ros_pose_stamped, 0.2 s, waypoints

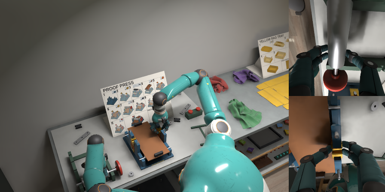R 387 -201 110, -3 -3 -100, -58 -81 4, 20, tips 0 -19 144, 12 18 146, -12 18 146. L 537 159 63, -1 1 -100, 81 -59 -1, 39, tips 0 28 145, 12 -27 147, -12 -27 147. Base. Camera -9 739 1177, 36 -69 -63, -89 -46 0
right_pose: {position: {x: 0.3873, y: -0.2012, z: 0.1103}, orientation: {x: 0.951, y: -0.307, z: -0.008, w: 0.021}}
right_gripper: {position: 0.0203}
right_thumb: {thumb_x: 0.0000, thumb_y: -0.0191, thumb_z: 0.1445}
right_index: {index_x: 0.0115, index_y: 0.0184, index_z: 0.1459}
right_middle: {middle_x: -0.0115, middle_y: 0.0182, middle_z: 0.1463}
left_pose: {position: {x: 0.5365, y: 0.1594, z: 0.0629}, orientation: {x: -0.891, y: -0.453, z: 0.004, w: 0.005}}
left_gripper: {position: 0.0385}
left_thumb: {thumb_x: 0.0000, thumb_y: 0.0282, thumb_z: 0.1451}
left_index: {index_x: 0.0115, index_y: -0.0274, index_z: 0.1466}
left_middle: {middle_x: -0.0115, middle_y: -0.0274, middle_z: 0.1465}
base: {forward: 0.0000, left: 0.0000, turn_left: 0.000}

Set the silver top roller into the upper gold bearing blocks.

right_pose: {position: {x: 0.3868, y: -0.2020, z: 0.1059}, orientation: {x: 0.951, y: -0.308, z: -0.007, w: 0.019}}
right_gripper: {position: 0.0239}
right_thumb: {thumb_x: 0.0000, thumb_y: -0.0216, thumb_z: 0.1445}
right_index: {index_x: 0.0115, index_y: 0.0209, index_z: 0.1459}
right_middle: {middle_x: -0.0115, middle_y: 0.0207, middle_z: 0.1463}
left_pose: {position: {x: 0.5360, y: 0.1580, z: 0.0680}, orientation: {x: -0.891, y: -0.453, z: 0.002, w: 0.004}}
left_gripper: {position: 0.0237}
left_thumb: {thumb_x: 0.0000, thumb_y: -0.0009, thumb_z: 0.1339}
left_index: {index_x: 0.0115, index_y: -0.0046, index_z: 0.1391}
left_middle: {middle_x: -0.0115, middle_y: -0.0040, middle_z: 0.1391}
base: {forward: 0.0000, left: 0.0001, turn_left: 0.000}
